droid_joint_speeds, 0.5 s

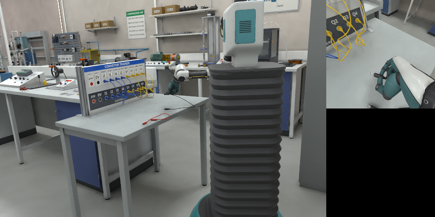R joints -7 32 98 3 -69 117, 425 -467 862, 53 21 -82, -5 -96 -28, 1, tips 18 35 106, 19 57 108, 7 45 62, -10 43 56, -22 42 51. Torso joints 432. Base. Camera 238 1453 1256, 11 -96 -25, -99 -10 -6

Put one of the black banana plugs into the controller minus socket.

[0.22, -0.08, -0.09, -0.11, -0.43, 0.02, 1.00, 0.002, 0.004, -0.002, 0.001, -0.003, -0.002, 0.000, 0.000, 0.000, 0.000, 0.000, 0.000, 0.000, 0.000, 0.000, 0.000, 0.000, 0.000, 0.000]
